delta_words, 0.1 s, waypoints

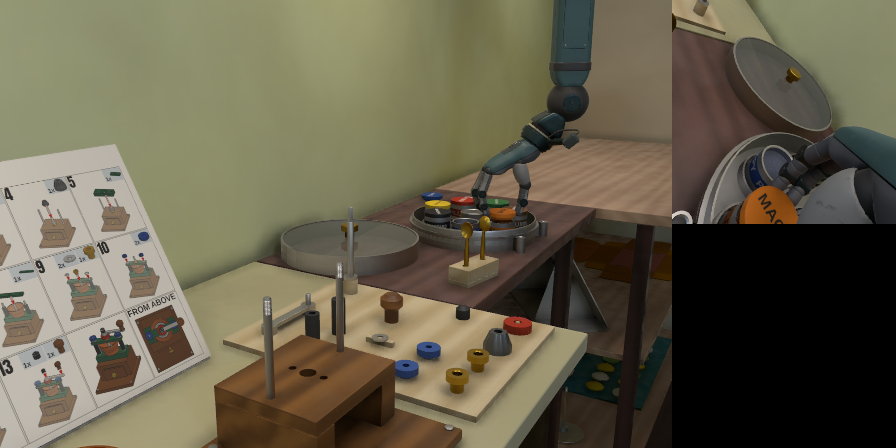R 322 318 1295, 0 100 0, -100 0 9, 45, tips 16 16 124, 24 77 125, 6 76 125. Base. Camera 1250, 0 26 97, 100 1 0

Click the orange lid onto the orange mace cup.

R left 1 down 5 away 1 tipaway 0 close 15t503540487i497478495m500480493 B501500500
